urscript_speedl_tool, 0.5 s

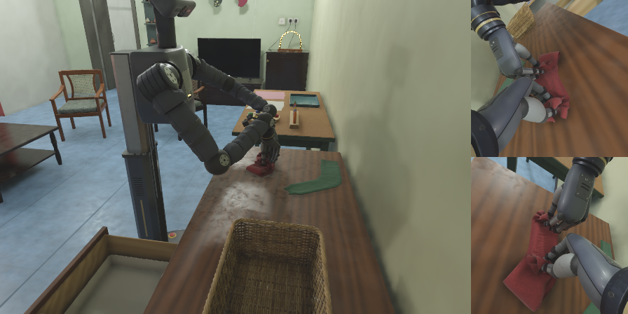R 137 612 1239, -13 97 -22, 51 26 82, 1, tips 16 36 126, 22 51 126, 4 52 126, -12 47 122, -27 49 109. L 151 628 1352, 0 100 -3, 7 3 100, 4, tips 15 -35 125, 21 -54 125, 4 -54 125, -13 -48 122, -28 -50 109. Base. Camera 1445, 0 43 90, 100 0 0

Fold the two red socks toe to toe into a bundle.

speedl(in_tool([-0.001, -0.001, -0.006, 0.00, 0.00, 0.00]), a=5) # right
rq_move(211) # right
set_thumb([-0.003, -0.059, 0.009]) # right
set_index([0.001, 0.053, 0.007]) # right
set_middle([-0.001, 0.045, 0.004]) # right
set_ring([-0.002, 0.049, 0.004]) # right
set_little([-0.005, 0.041, 0.003]) # right
speedl(in_tool([0.000, 0.000, 0.000, 0.00, 0.00, 0.00]), a=5) # left
rq_move(255) # left
set_thumb([0.000, 0.000, 0.000]) # left
set_index([0.000, 0.000, 0.000]) # left
set_middle([0.000, 0.000, 0.000]) # left
set_ring([0.000, 0.000, 0.000]) # left
set_little([0.000, 0.000, 0.000]) # left
set_base([0.000, 0.000, 0.000])
